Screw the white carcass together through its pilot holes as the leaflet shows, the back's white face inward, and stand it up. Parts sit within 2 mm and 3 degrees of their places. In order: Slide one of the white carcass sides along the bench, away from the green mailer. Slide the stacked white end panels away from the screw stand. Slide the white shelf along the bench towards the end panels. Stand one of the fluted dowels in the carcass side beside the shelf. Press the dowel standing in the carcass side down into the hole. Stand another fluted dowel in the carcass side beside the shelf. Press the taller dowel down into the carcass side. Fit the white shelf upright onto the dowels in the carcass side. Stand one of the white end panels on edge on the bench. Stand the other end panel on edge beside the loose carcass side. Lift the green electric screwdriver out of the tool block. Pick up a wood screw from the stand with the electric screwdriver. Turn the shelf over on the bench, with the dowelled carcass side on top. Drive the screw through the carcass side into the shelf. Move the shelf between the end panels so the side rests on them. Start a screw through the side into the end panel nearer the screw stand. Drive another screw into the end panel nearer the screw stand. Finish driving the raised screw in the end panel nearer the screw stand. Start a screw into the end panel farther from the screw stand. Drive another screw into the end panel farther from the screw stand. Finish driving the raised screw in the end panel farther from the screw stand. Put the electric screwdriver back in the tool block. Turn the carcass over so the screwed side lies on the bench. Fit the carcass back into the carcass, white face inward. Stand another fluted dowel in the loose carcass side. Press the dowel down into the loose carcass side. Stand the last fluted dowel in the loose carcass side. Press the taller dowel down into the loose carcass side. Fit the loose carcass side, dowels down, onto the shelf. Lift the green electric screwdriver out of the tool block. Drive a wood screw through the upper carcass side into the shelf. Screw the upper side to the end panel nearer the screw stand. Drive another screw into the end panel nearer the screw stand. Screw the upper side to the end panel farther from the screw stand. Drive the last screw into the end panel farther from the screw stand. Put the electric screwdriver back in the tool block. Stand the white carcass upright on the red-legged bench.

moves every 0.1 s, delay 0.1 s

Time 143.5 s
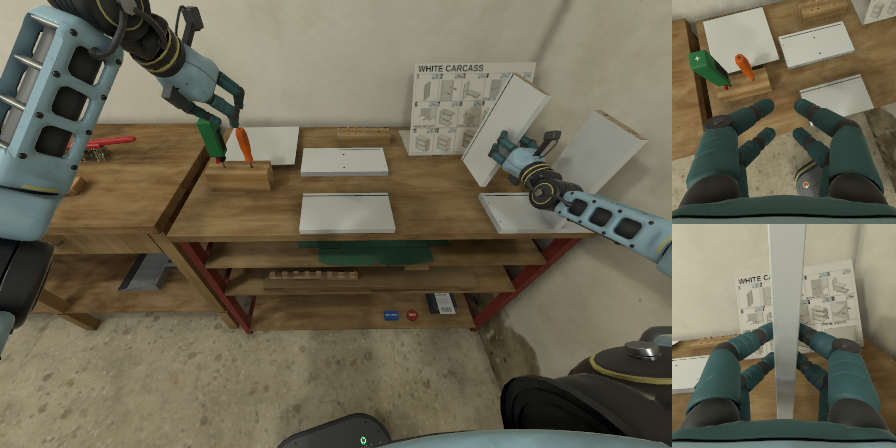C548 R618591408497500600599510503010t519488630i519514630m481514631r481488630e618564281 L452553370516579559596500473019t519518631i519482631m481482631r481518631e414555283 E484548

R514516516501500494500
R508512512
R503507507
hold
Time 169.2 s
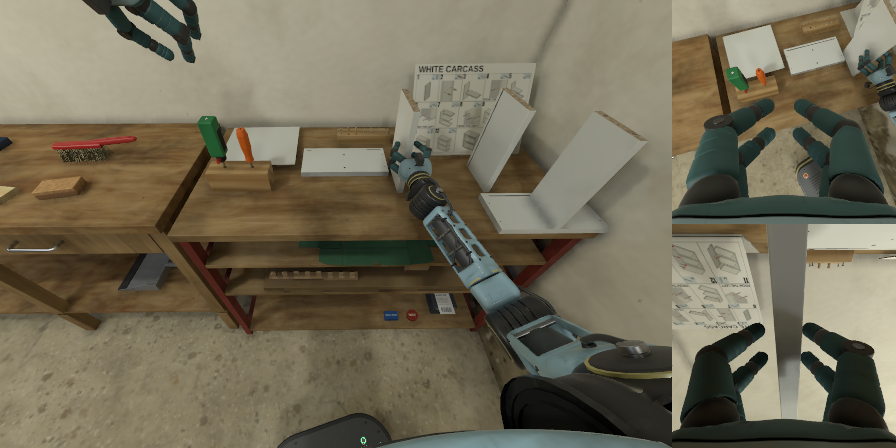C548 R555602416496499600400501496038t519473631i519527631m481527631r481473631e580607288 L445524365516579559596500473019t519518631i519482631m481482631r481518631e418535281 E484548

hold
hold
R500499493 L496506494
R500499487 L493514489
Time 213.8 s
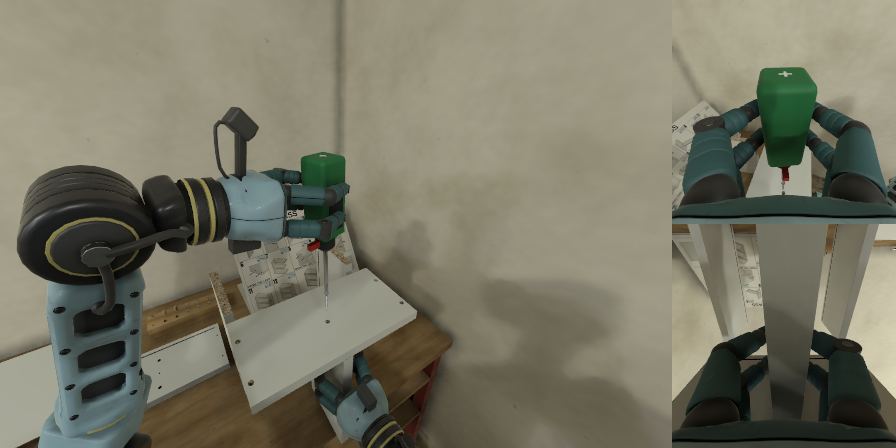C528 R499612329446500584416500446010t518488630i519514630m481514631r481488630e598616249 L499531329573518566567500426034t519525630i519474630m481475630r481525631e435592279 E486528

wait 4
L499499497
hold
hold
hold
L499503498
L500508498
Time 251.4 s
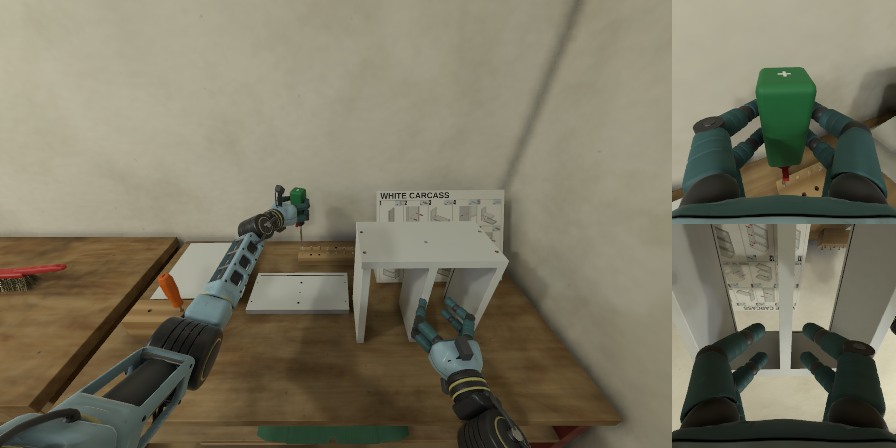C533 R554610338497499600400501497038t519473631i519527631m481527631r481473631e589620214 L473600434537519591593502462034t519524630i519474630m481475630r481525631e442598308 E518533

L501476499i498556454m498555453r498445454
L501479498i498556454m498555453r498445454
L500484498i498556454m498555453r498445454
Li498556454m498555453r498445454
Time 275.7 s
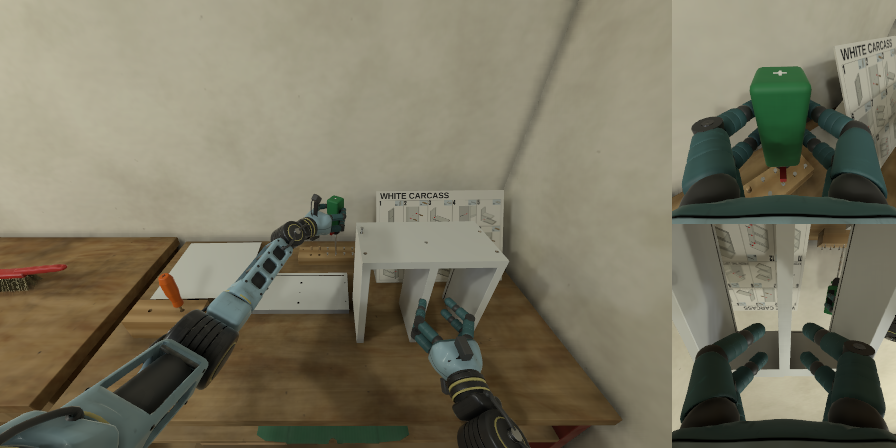C533 R554610338497499600400501497038t519473631i519527631m481527631r481473631e589620214 L503605427556518581582502442034t519522629i519471631m481472631r481523629e448597310 E518533

L501501500
L500502500
hold
L499503499
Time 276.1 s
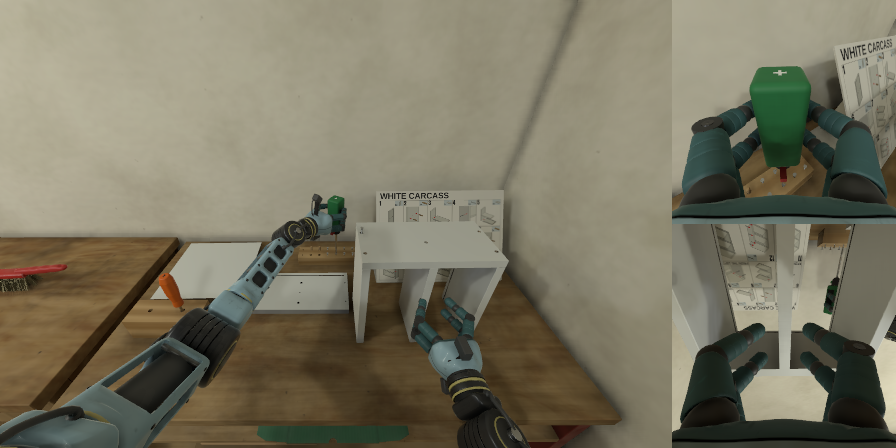C533 R554610338497498600400501497038t519473631i519527631m481527631r481473631e589620215 L504605428556518581582502442034t520522629i519471631m481472631r481523629e448596310 E518533

L499503498
L499502498
L499501497
L499498498
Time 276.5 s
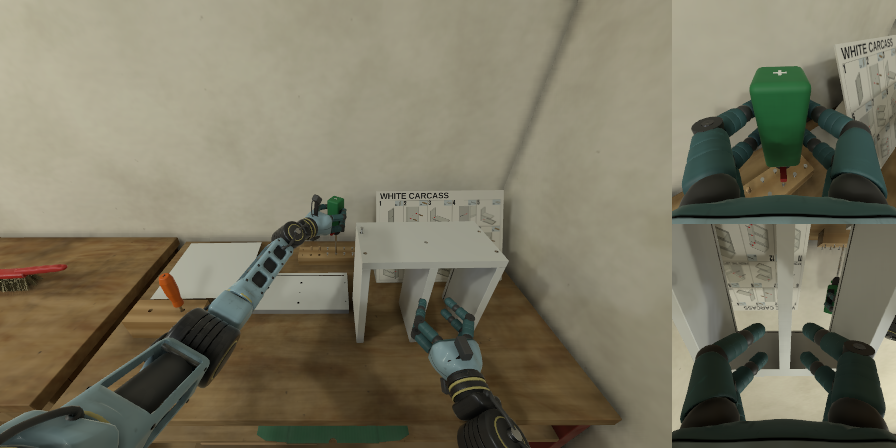C533 R554610338497498600400501497038t519473631i519527631m481527631r481473631e589620215 L503606428556518581582502442034t520522629i519471631m481472631r481523629e448596310 E518533

L500493499
L500487499
L500480498
L499473497
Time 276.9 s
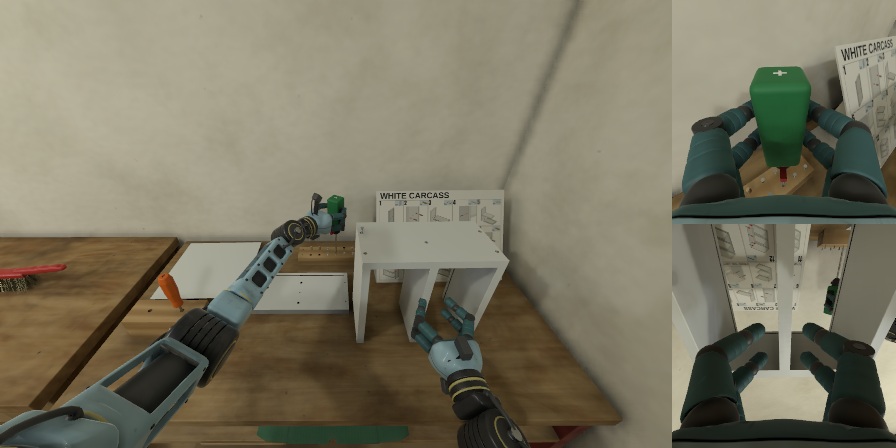C533 R554610338497499600400501497038t519473631i519527631m481527631r481473631e589620214 L503604427556518581582501442034t520522629i519471631m481472631r481523629e448596309 E518533

L499470497
L500470497
L500473498
L501477498
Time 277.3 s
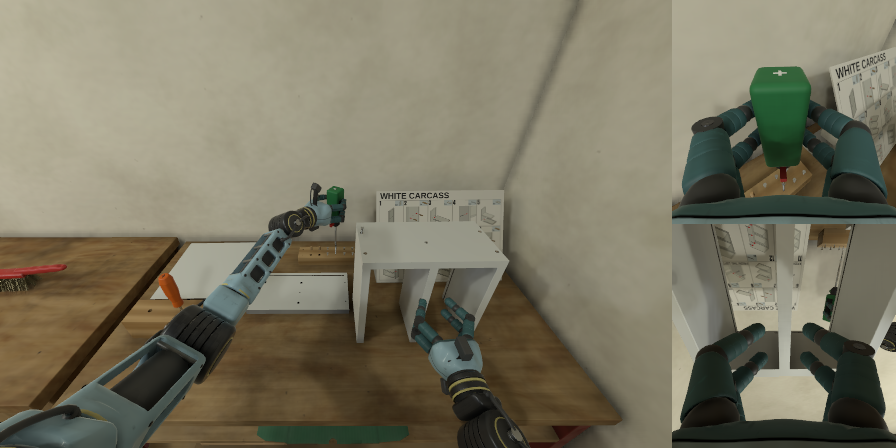C533 R554610338497499600400501497038t519473631i519527631m481527631r481473631e589620214 L503596427556518581582501442034t519522629i519471631m481472631r481523629e447595311 E518533

L500482498
L500488498
hold
hold
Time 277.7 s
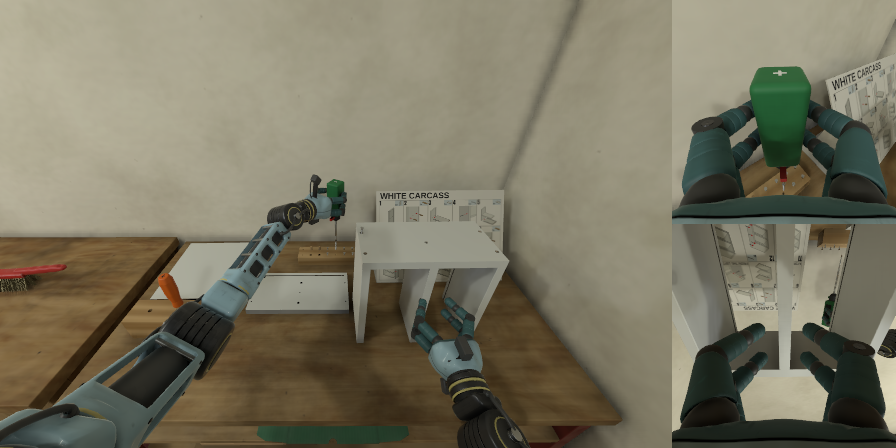C533 R554610338497499600400501497038t519473631i519527631m481527631r481473631e589620214 L503591427556518581582501442034t519522629i519471631m481472631r481523629e446594311 E518533

hold
hold
L501492490500503500500e499503498
L502485482500506500500
L502475470500511500500
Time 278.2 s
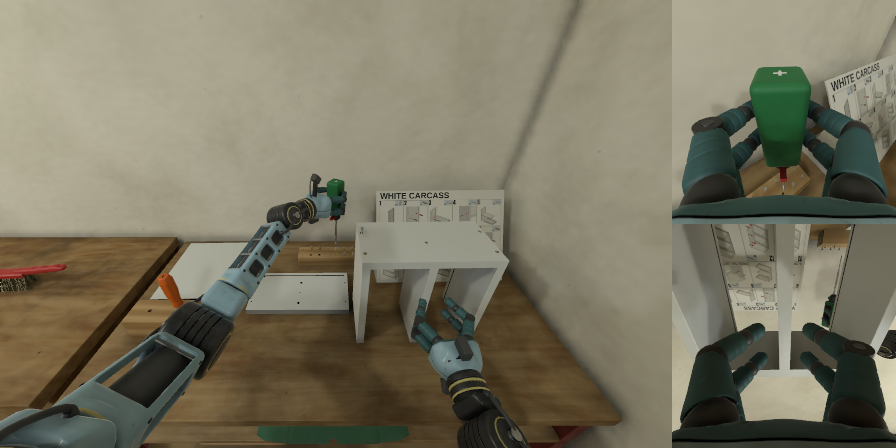C533 R554610338497499600400501497038t519473631i519527631m481527631r481473631e589620214 L503590426557518580581501441034t519522629i519471631m481472631r481523629e446594311 E518533

L503466460500514500500
L503457450500517500500
L503448442501519500500
L502442438501518501500e473499495
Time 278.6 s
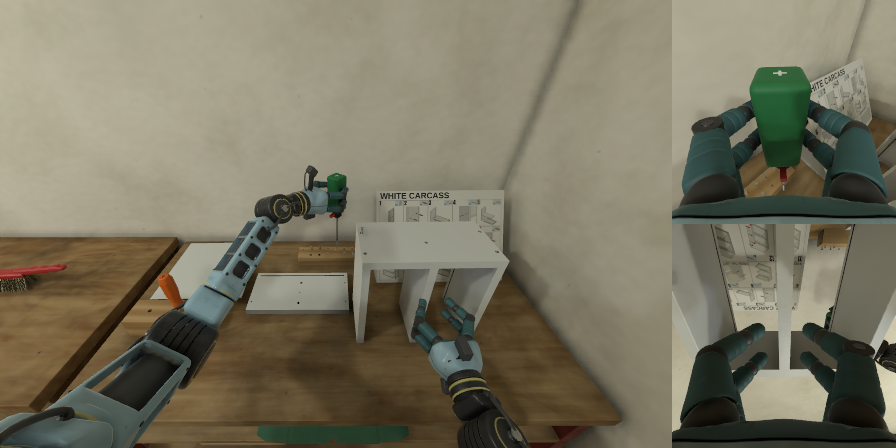C533 R554610338497499600400501497038t519473631i519527631m481527631r481473631e589620214 L504580414568518571572501431034t519522629i519471631m481472631r481523629e440596309 E518533

L501438436501516501500e477496497
L501436435500513501500
L502434436500511500500
L504433436
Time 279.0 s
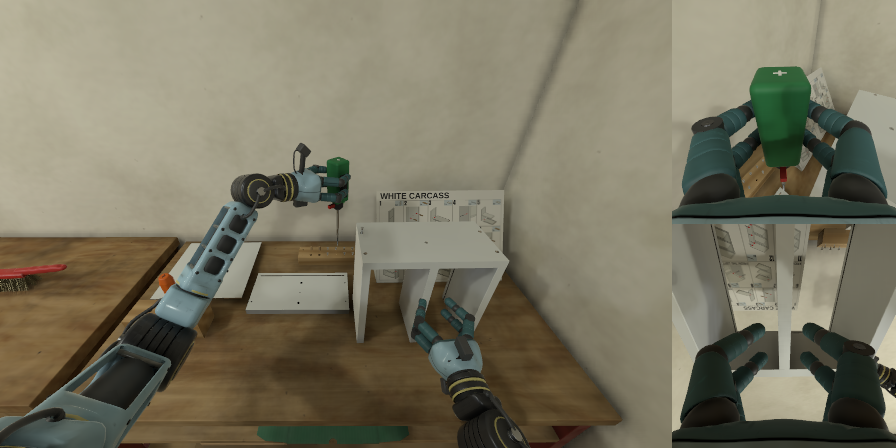C533 R554610338497499600400501497038t519473631i519527631m481527631r481473631e589620214 L505562395578518560560502420034t519522629i519471631m481472631r481523629e432596308 E518533

L506433436500503500500
L511435436500498500500e500481512
L517438437500492500500e510478516
L524445441500487500500e521475519
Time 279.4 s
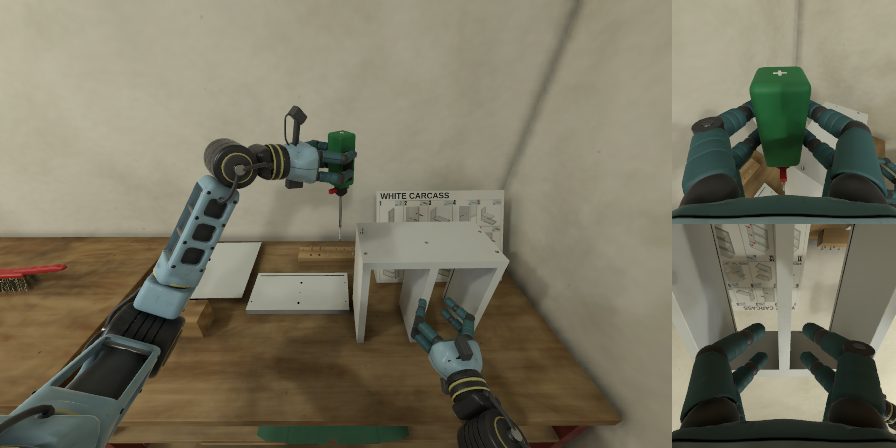C533 R554610338497498600400501497038t519473631i519527631m481527631r481473631e589620214 L507542376580519558558502419034t519522629i519471631m481472631r481523629e428591310 E518533

L529452446500483499500
L529466455500482499500
L526478465501483499500
L518491476501487499500
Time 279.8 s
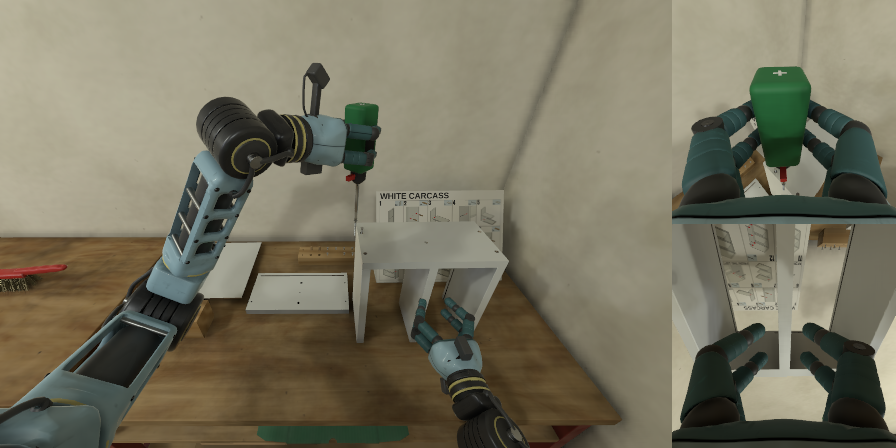C533 R554610338497498600400501497038t519473631i519527631m481527631r481473631e589620214 L515528361568519570572502430034t519522629i519471631m481472631r481523629e435583316 E518533

L511500485
L505506492
L502508495
hold
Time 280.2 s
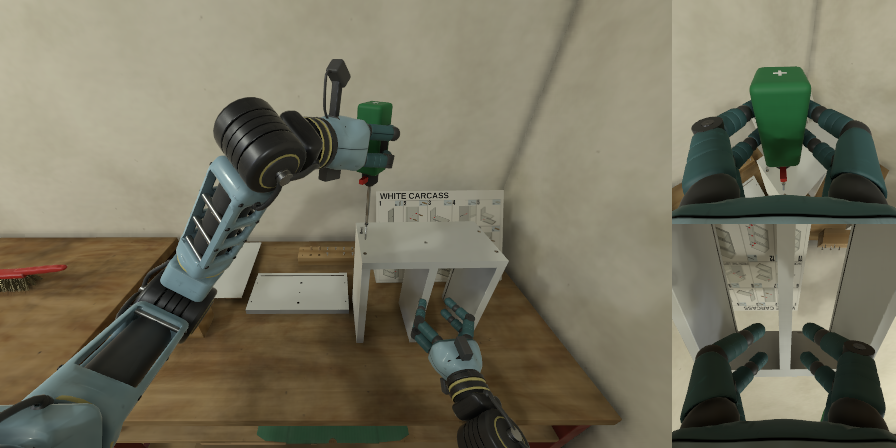C533 R554610338497499600400501497038t519473631i519527631m481527631r481473631e589620214 L518528357562518577578502437034t519522629i519471631m481472631r481523629e440580317 E518533

hold
hold
hold
L500504498
L500509498500499500500
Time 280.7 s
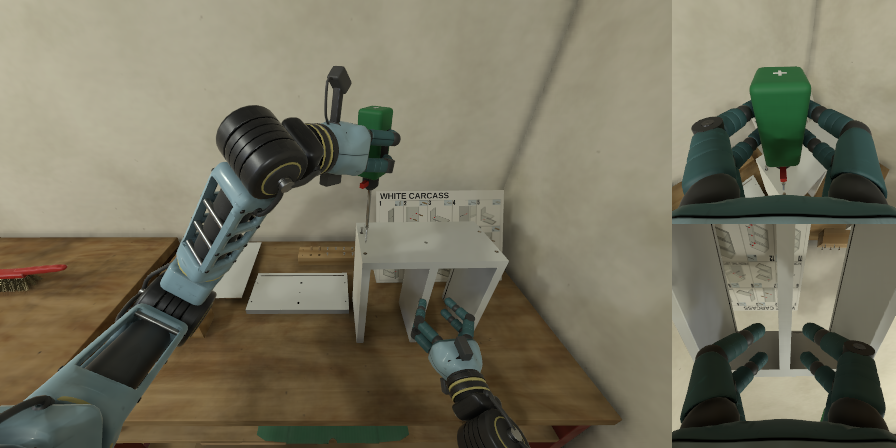C533 R554610338497499600400501497038t519473631i519527631m481527631r481473631e589620214 L519530356562518576577502437034t519522629i519471631m481472631r481523629e439581317 E518533

L500514497
L500516497
L500516498500500501500
L500516498
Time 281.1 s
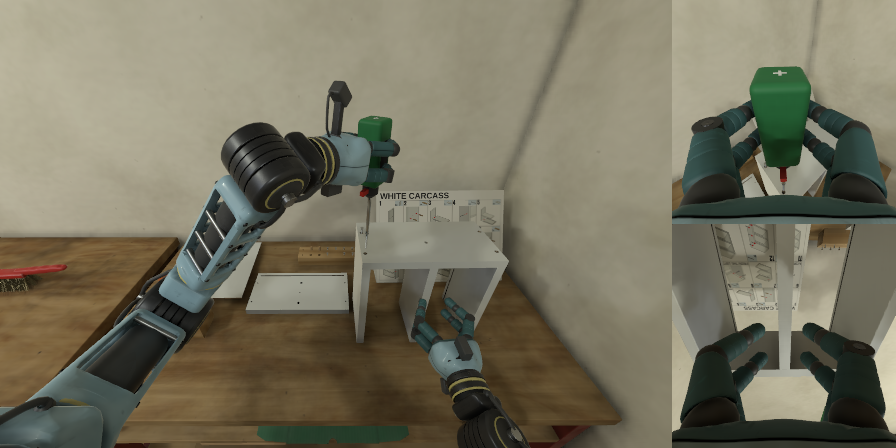C533 R554610338497499600400501497038t519473631i519527631m481527631r481473631e589620214 L519534356561518577578502437034t519522629i519471631m481472631r481523629e438584316 E518533

L499513498e497511495
L499511498
hold
L500503499
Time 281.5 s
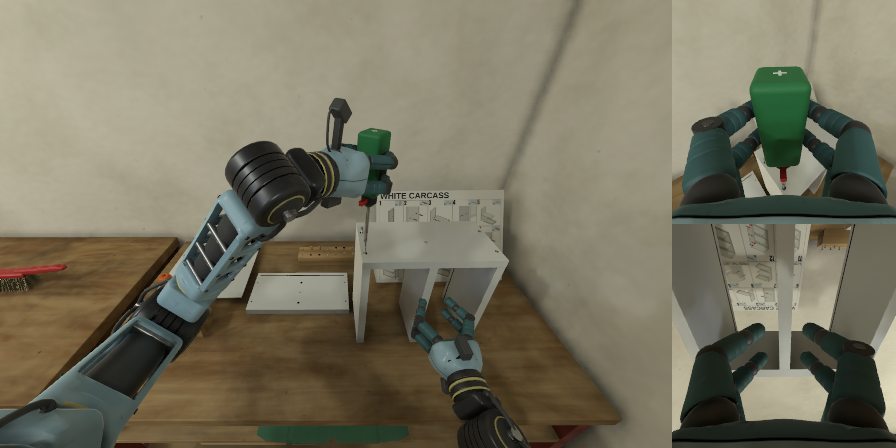C533 R554610338497499600400501497038t519473631i519527631m481527631r481473631e589620214 L519538356561518577578502437034t519522629i519471631m481472631r481523629e437587314 E518533

hold
hold
L500499498
hold
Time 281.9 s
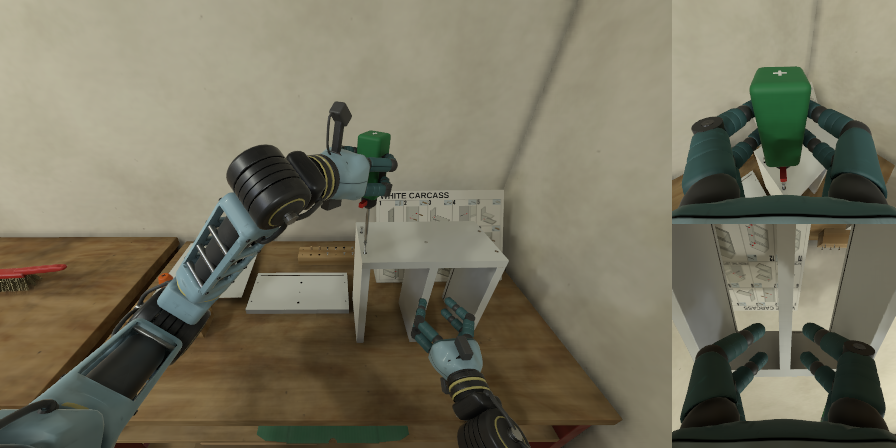C533 R554610338497499600400501497038t519473631i519527631m481527631r481473631e589620214 L519539356561518577578502437034t519522629i519471631m481472631r481523629e436588314 E518533

L500500498
L500503498
L500507499
L500509499
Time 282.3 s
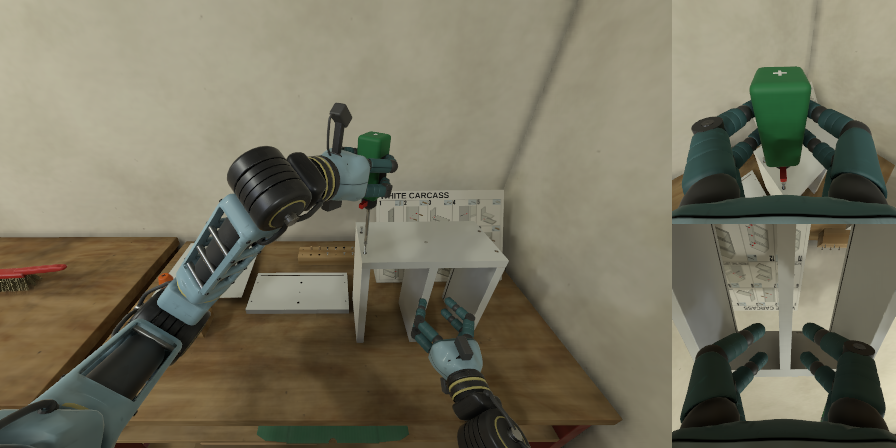C533 R554610338497499600400501497038t519473631i519527631m481527631r481473631e589620214 L519540356561518577578502437034t519522629i519471631m481472631r481523629e436588314 E518533

L500509500
L499508501
L500508501
L500509502
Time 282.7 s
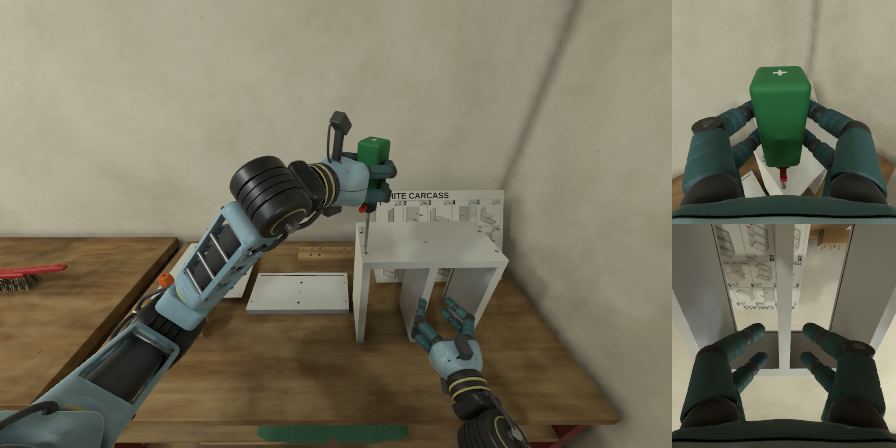C533 R554610338497498600400501497038t519473631i519527631m481527631r481473631e589620215 L519542357562518577578502437034t520522629i519471631m481472631r481523629e435589313 E518533

hold
L500510503
hold
L500510502
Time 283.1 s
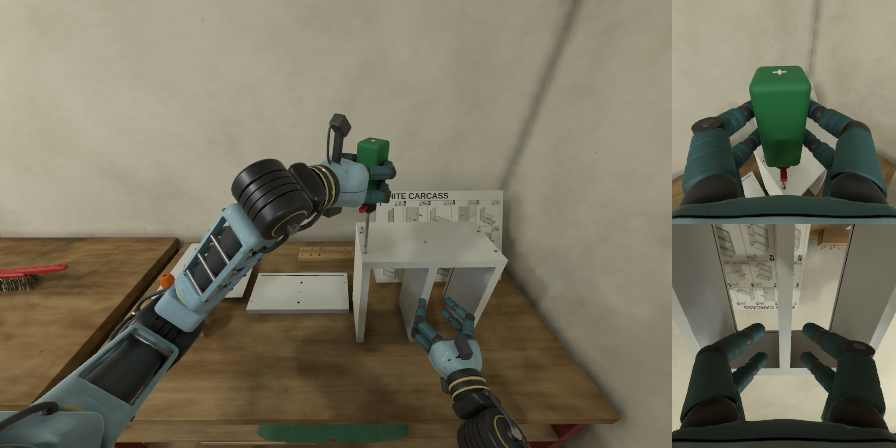C533 R554610339497498600400501497038t519473631i519527631m481527631r481473631e589620216 L519542357561517577578502437034t520522629i519471631m481473631r481523629e435590313 E518533

hold
L501510503
L501510503498500501500
hold
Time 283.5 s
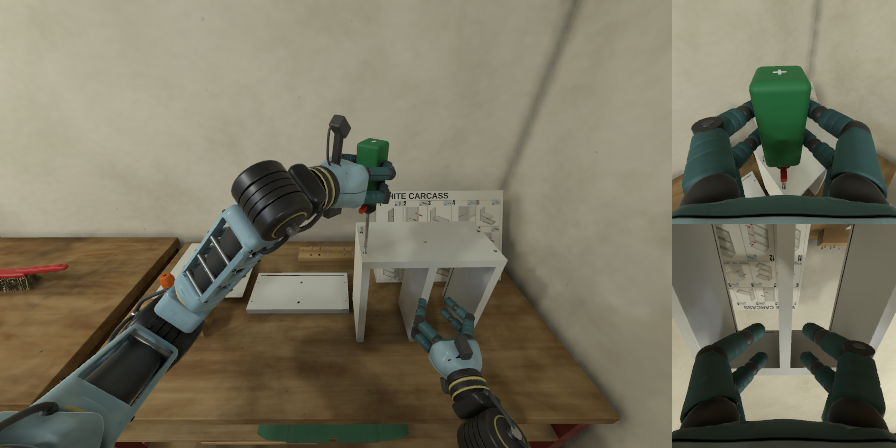C533 R554610339497498600400501497038t519473631i519527631m481527631r481473631e589620216 L519542357561517577578502438034t520522629i519471631m481473631r481523629e435590313 E518533

hold
hold
hold
hold
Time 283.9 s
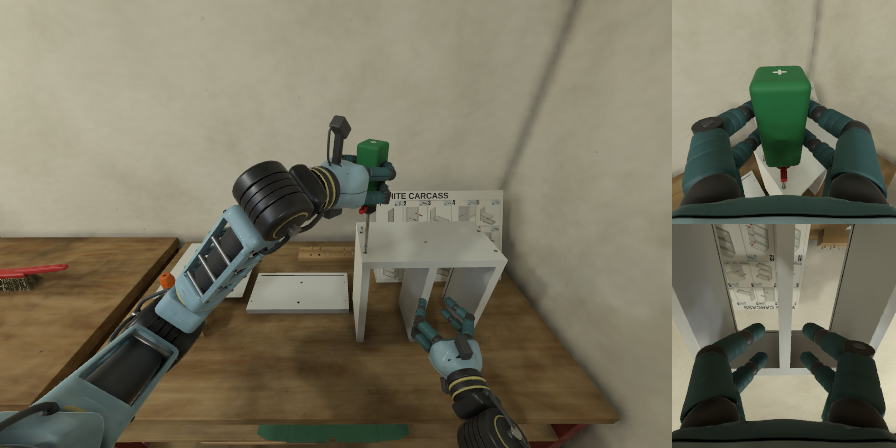C533 R554610339497498600400501497038t519473631i519527631m481527631r481473631e589620216 L519543357561517577578502438034t520522629i519471631m481473631r481523629e435590313 E518533

hold
L500509502
L500510502
hold
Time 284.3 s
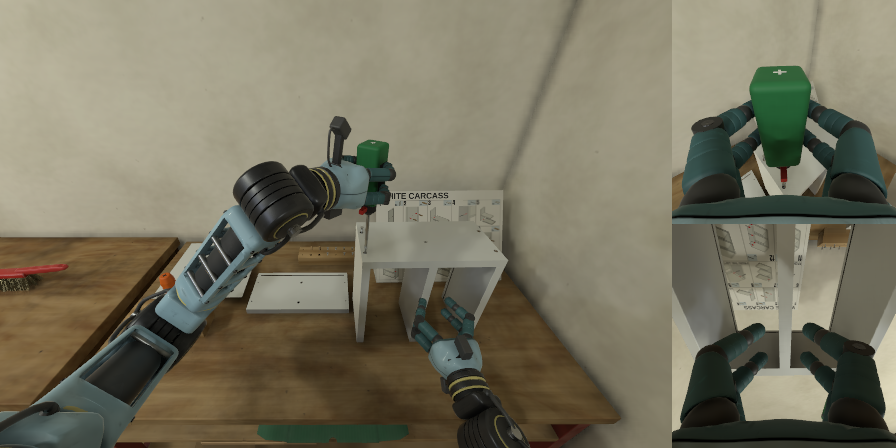C533 R554610339497498600400501497038t519473631i519527631m481527631r481473631e589620216 L519543357561517577578502438034t520522629i519471631m481473631r481523629e435590313 E518533

L500510502
L501510502
L501510502
L501510502
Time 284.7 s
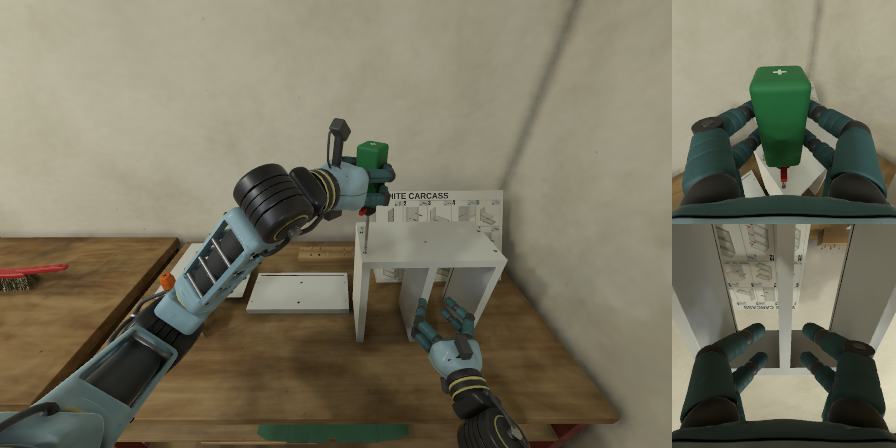C533 R554610339497498600400501497038t519473631i519527631m481527631r481473631e589620216 L519543358561517578578502438034t520522629i519471631m481473631r481523629e434591313 E518533

L500511502
hold
hold
L501511503
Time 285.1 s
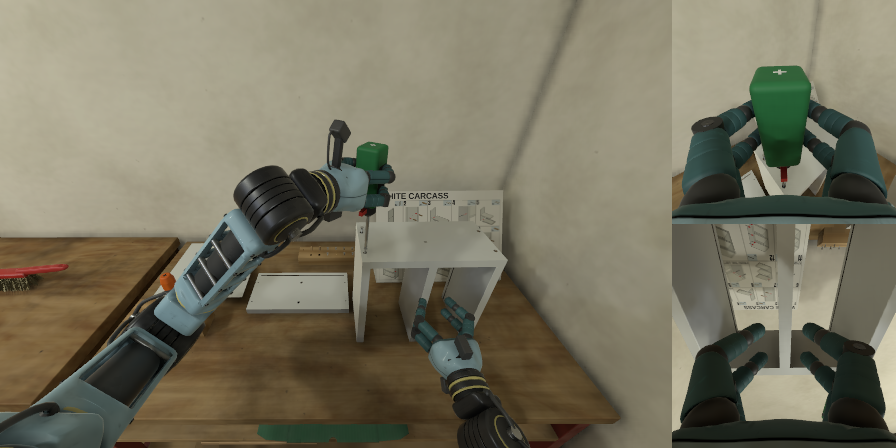C533 R554610339497498600400501497038t519473631i519527631m481527631r481473631e589620216 L519544357561517578579502438034t520522629i519471631m481473631r481523629e434591313 E518533

hold
L501511503
hold
L501511502
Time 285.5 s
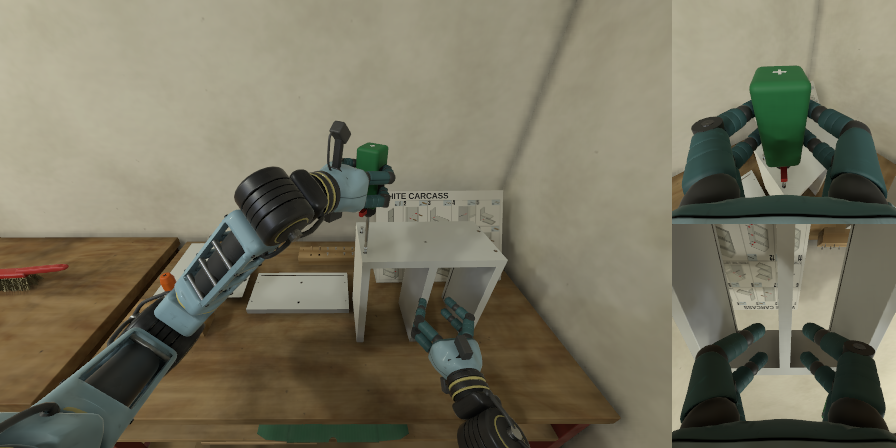C533 R554610339497498600400501497038t519473631i519527631m481527631r481473631e589620216 L519544358561517578579502438034t520522629i519471631m481473631r481523629e434591313 E518533

hold
L501511502
L501511503
L501512503
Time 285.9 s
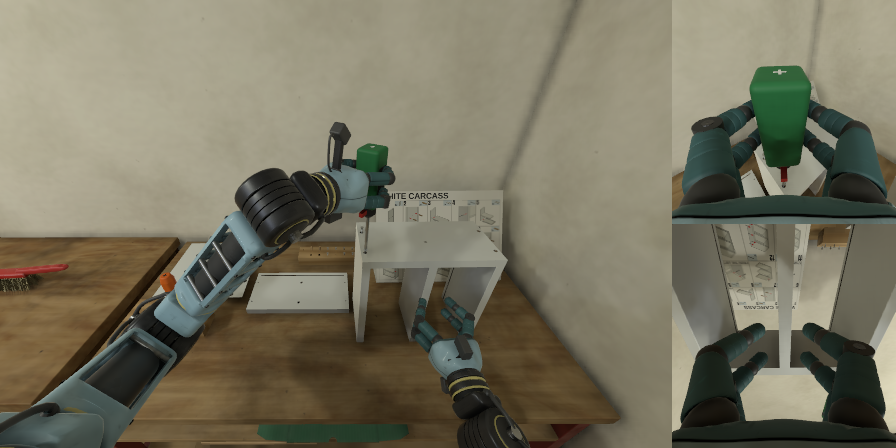C533 R554610339497498600400501497038t519473631i519527631m481527631r481473631e589620216 L519544358560517578579502438034t520522629i519471631m481473631r481523629e434592313 E518533

hold
hold
L501512503
L501512503
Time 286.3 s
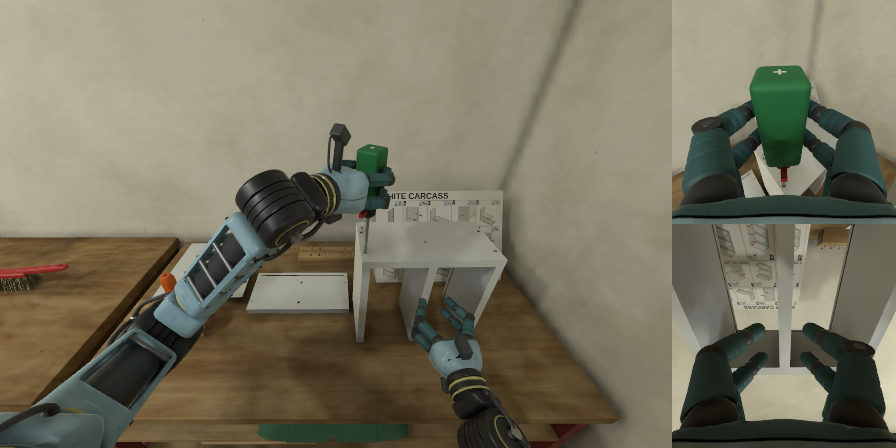C533 R554610339497498600400501497038t519473631i519527631m481527631r481473631e589620216 L519545358560517578579502438034t520522629i519471631m481473631r481523629e434592313 E518533

hold
L501512503
L501512503
L501512503
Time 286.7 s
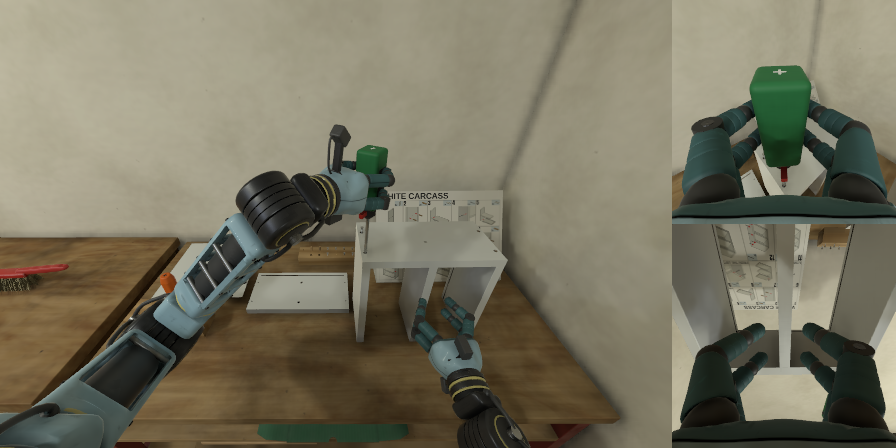C533 R554610339497498600400501497038t519473631i519527631m481527631r481473631e589620216 L519545358560517578579502439034t520522629i519471631m481473631r481523629e434592312 E518533

L501513503
hold
L501513503
hold
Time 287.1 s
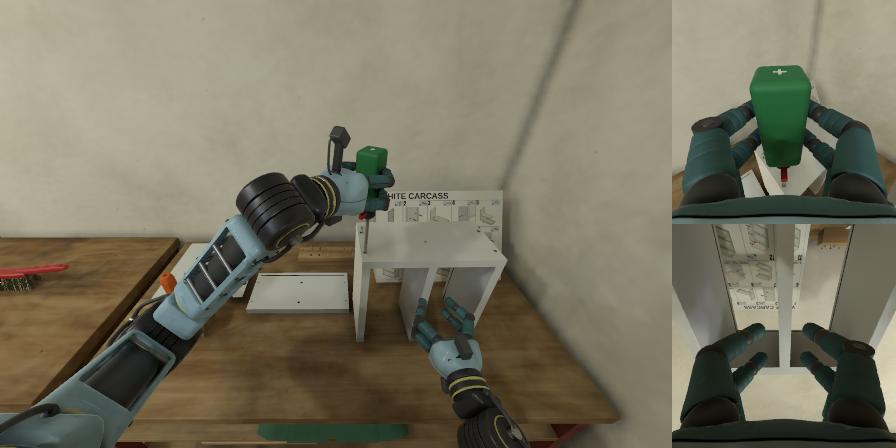C533 R554610339497498600400501497038t519473631i519527631m481527631r481473631e589620216 L519545358560517578579502439034t520522629i519471631m481473631r481523629e434592312 E518533

L501513503
hold
L501513503
L501513504
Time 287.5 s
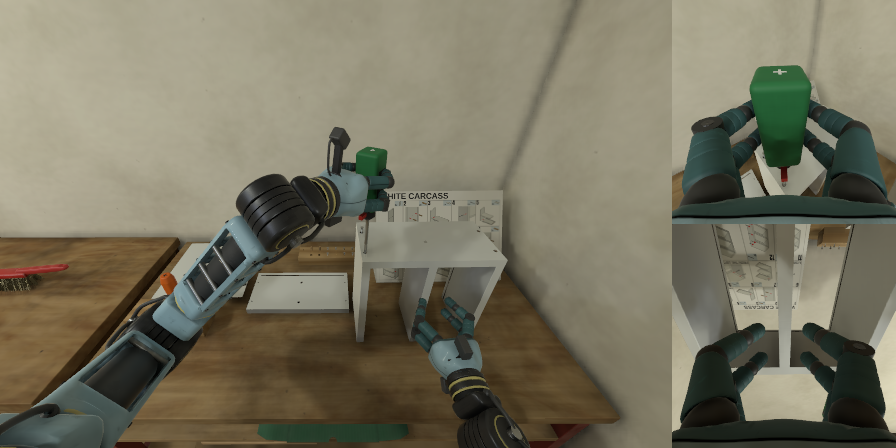C533 R554610339497498600400501497038t519473631i519527631m481527631r481473631e589620216 L519546358560516578579502439034t520522629i519471631m481473631r481523629e433592312 E518533

L501514504
hold
hold
L502514503
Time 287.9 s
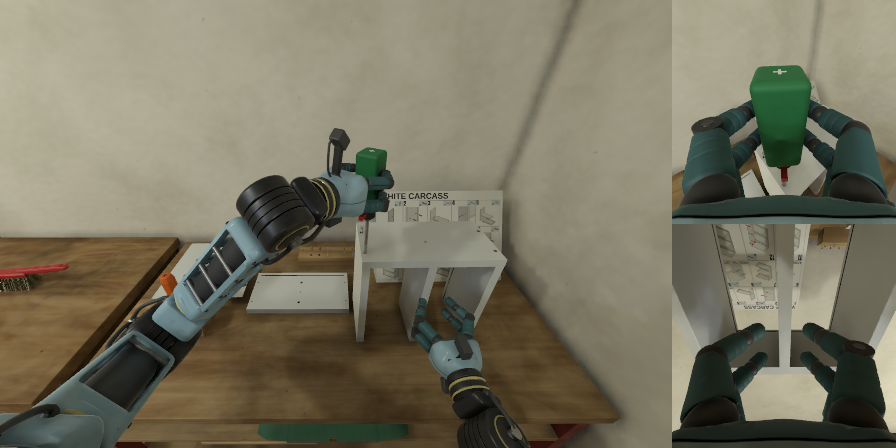C533 R554610339497498600400501497038t519473631i519527631m481527631r481473631e589620216 L518546358560516578579502439034t520522629i519471631m481473631r481523629e433593312 E518533

L502514504
hold
L501514504
L501515504
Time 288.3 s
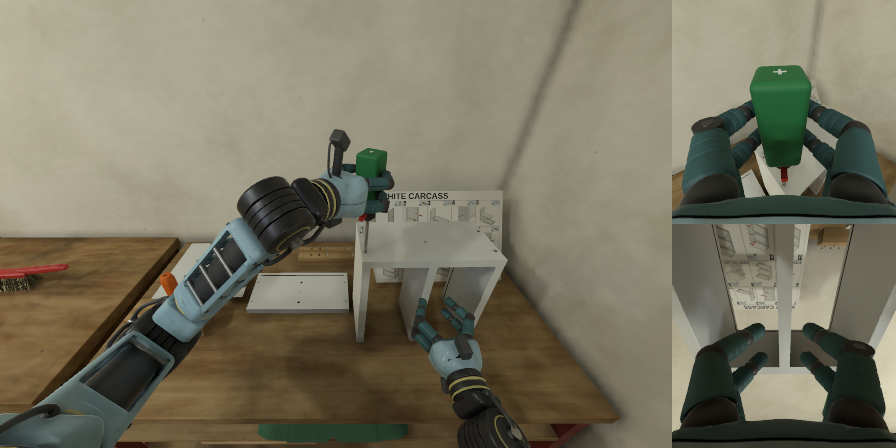C533 R554610339497498600400501497038t519473631i519527631m481527631r481473631e589620216 L519546358560516578579502439034t520522629i519471631m481473631r481523629e433593312 E518533

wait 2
L502515504
hold
L502515504
hold
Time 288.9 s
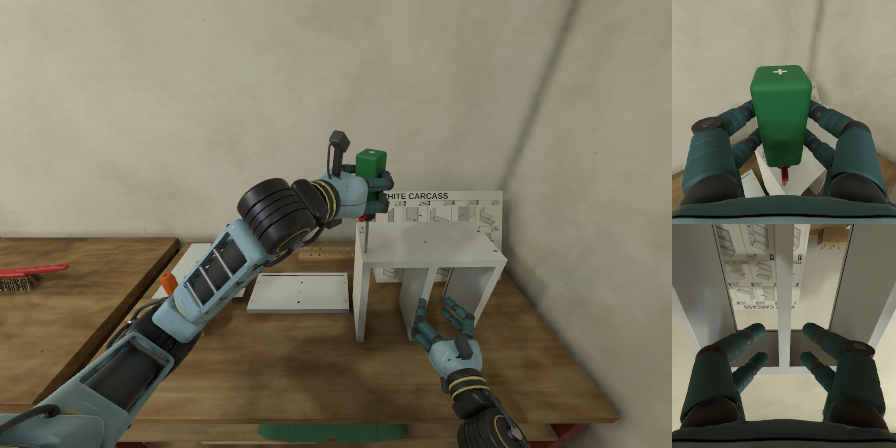C533 R554610339497498600400501497038t519473631i519527631m481527631r481473631e589620217 L518547358560516579579502439034t520522629i519471631m481473630r481524630e433593312 E518533

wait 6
L502511503
L501507502
L501503500
L501499499
L501499498
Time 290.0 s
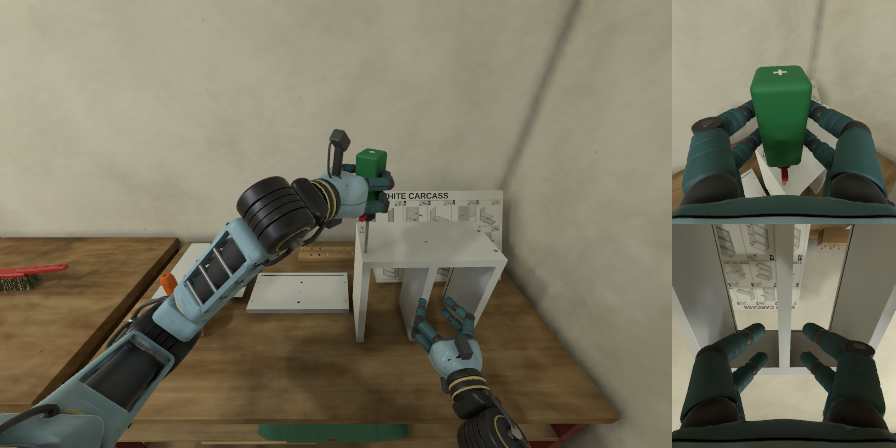C533 R554610339497498600400501497038t519473631i519527631m481527631r481473631e589620216 L518546357560517578579502439034t520522629i519471631m481473630r481524630e433592312 E518533

hold
L500502498
L500505499
L500508500
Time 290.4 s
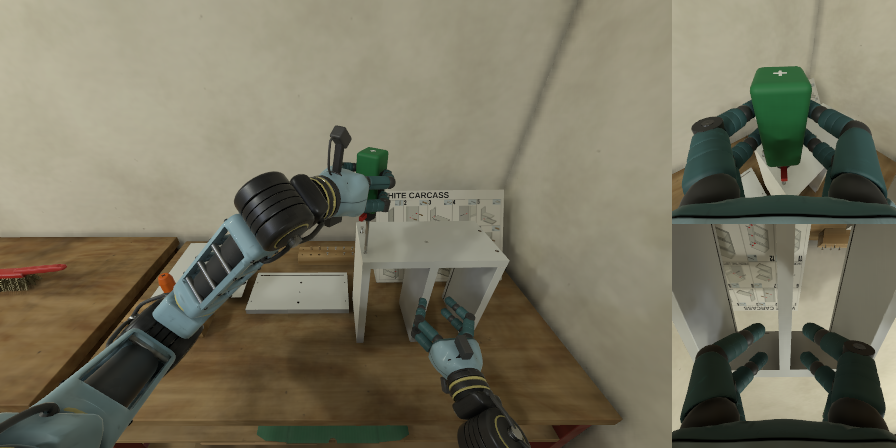C533 R554610338497499600400501497038t519473631i519527631m481527631r481473631e589620215 L519546356560518578579502438034t520522629i519472631m481473631r481523630e433592311 E518533

L500511502
L501513503
L501514504
L501515504
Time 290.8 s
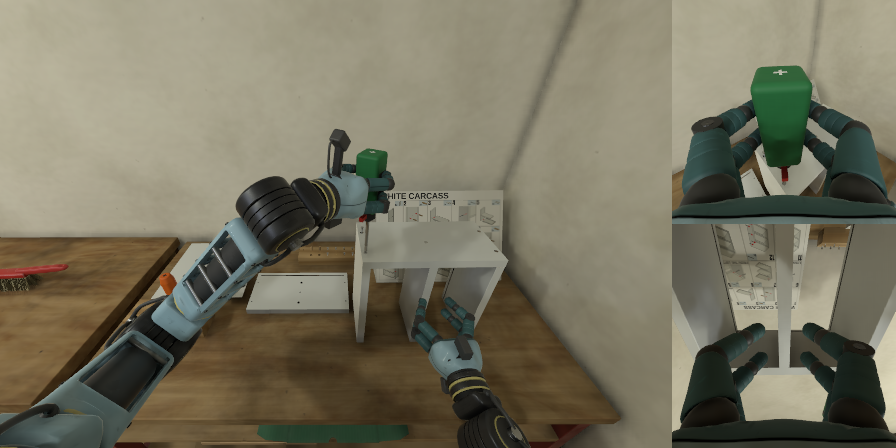C533 R554610339497498600400501497038t519473631i519527631m481527631r481473631e589620216 L519547357560517578579502439034t520522629i519471631m481473630r481524630e433593312 E518533

L501515504
hold
L502516505
hold
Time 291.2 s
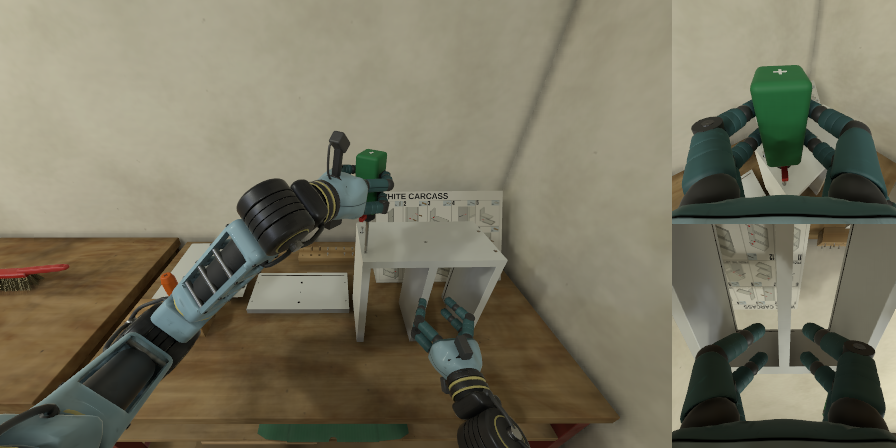C533 R554610339497498600400501497038t519473631i519527631m481527631r481473631e589620217 L518547358560516578579502439034t520522629i519471631m481473630r481524630e433593312 E518533

hold
L502511504
L502506503
L502499502
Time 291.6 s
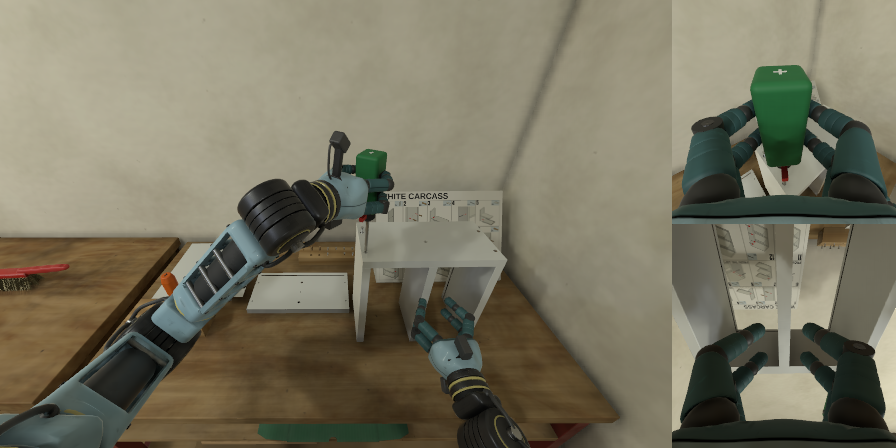C533 R554610339497498600400501497038t519473631i519527631m481527631r481473631e589620217 L519547358560516579579502439034t520522629i519471631m481473630r481524630e433593312 E518533

L501491500e506494505
L500483498
L499475497
L499472495
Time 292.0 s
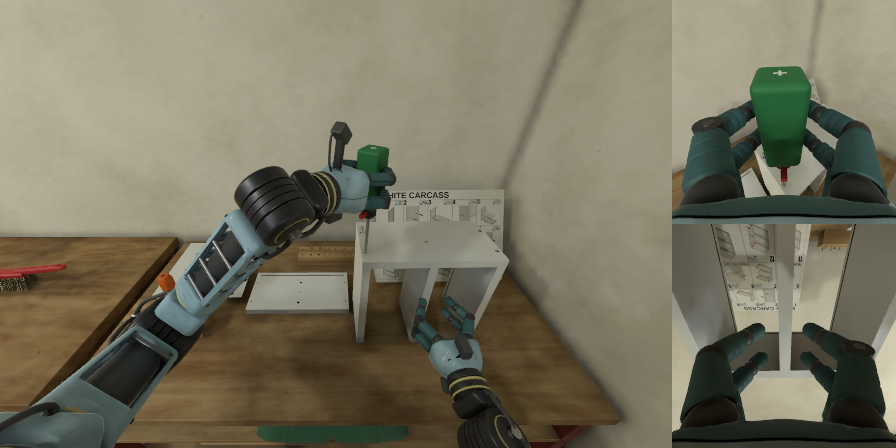C533 R554610338497499600400501497038t519473631i519527631m481527631r481473631e589620214 L519544357561519577578502438034t520522629i519472631m481473631r481523630e434591311 E518533

L499474495
L500479497
L500484498
hold
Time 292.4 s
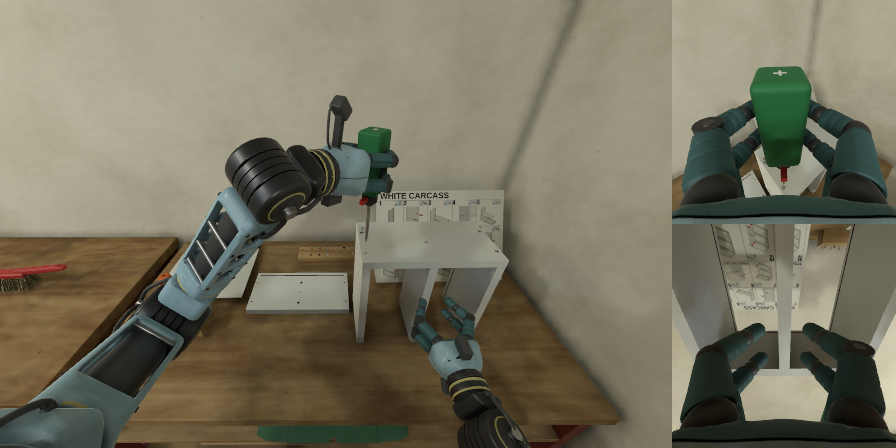C533 R554610338497499600400501497038t519473631i519527631m481527631r481473631e589620215 L519537356561519577578502437034t520522629i519472631m481473631r481523630e437586315 E518533

hold
hold
hold
hold
L500499499
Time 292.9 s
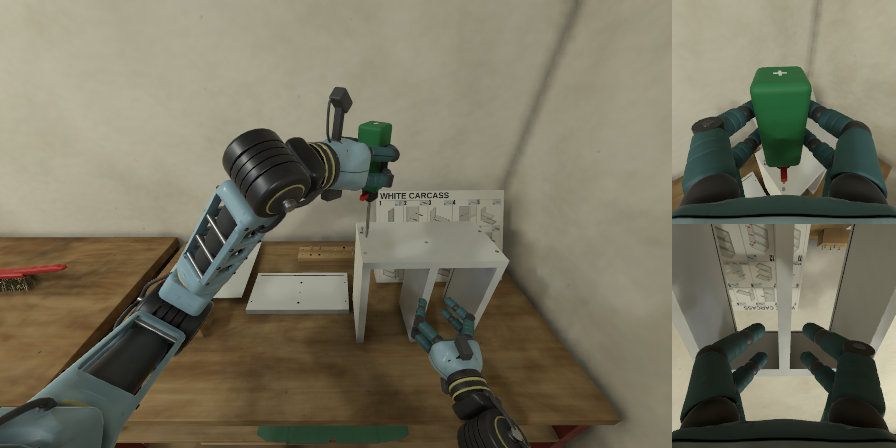C533 R554610338497499600400501497038t519473631i519527631m481527631r481473631e589620214 L519535356561519577578502437034t520522629i519472631m481473631r481523630e438585315 E518533

L499499500
L499498508
L498497516501501500500
L498496527
L498496535501502500500
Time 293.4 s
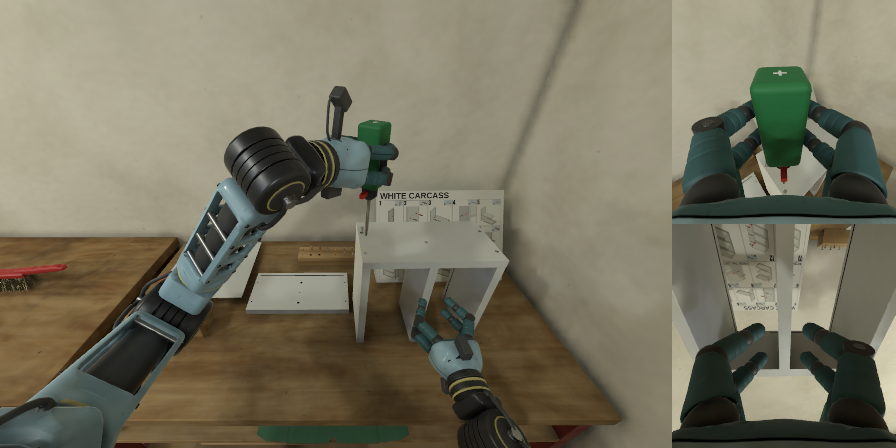C533 R554610338497499600400501497038t519473631i519527631m481527631r481473631e589620215 L519535358561519577578502437034t520522629i519472631m481473631r481523630e438584316 E518533

L498497537e501498501
L499498534500502499500
L500499527
L500499520
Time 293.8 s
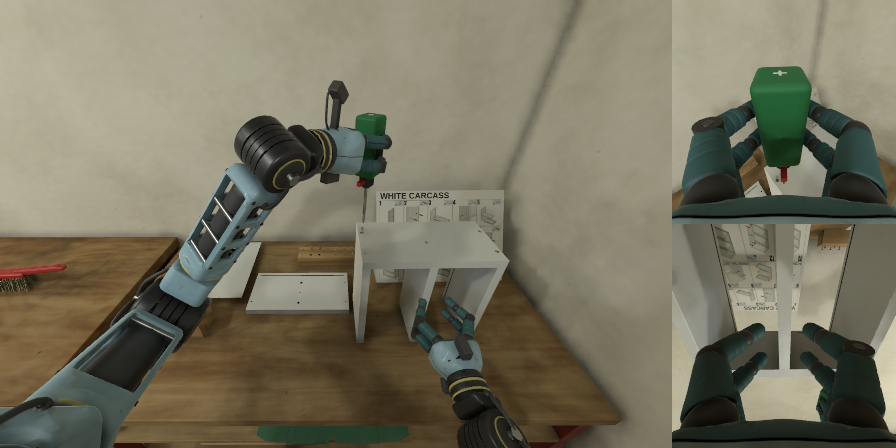C533 R554610338497499600400501497038t519473631i519527631m481527631r481473631e589620214 L518534369563518576577502436034t520522629i519472631m481473631r481523630e437583316 E518533

L500500512
hold
hold
hold
